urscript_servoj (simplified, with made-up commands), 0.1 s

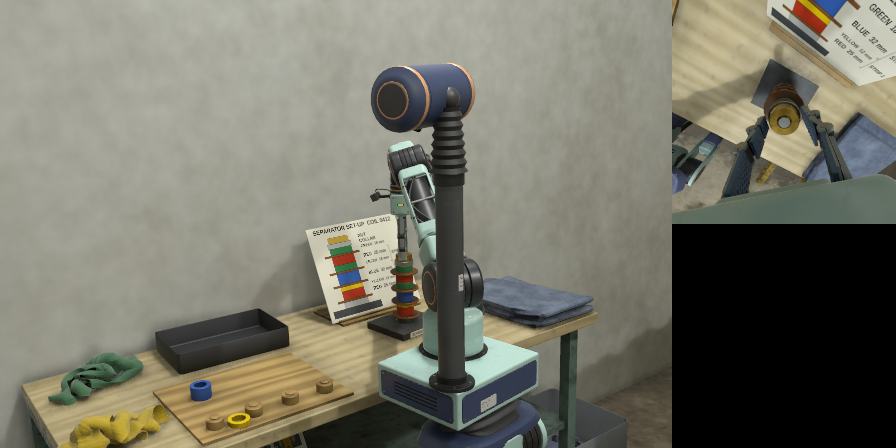R joints 27 47 -20 55 15 80 -85, 539 -376 1107, 0 0 -100, 66 -75 0, 59. Torso joints 421. Base. Camera -942 1148 1674, 74 -63 -22, -66 -75 -5
servoj([0.4707, 0.8240, -0.3488, 0.9605, 0.2539, 1.3944, -1.4808])
rq_move(147)
set_torso([0.421])
set_base([0.000, 0.000, 0.0000])

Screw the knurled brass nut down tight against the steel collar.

servoj([0.5169, 0.8142, -0.2474, 0.9598, 0.1751, 1.3883, -1.9229])
set_base([0.000, 0.000, -0.0003])
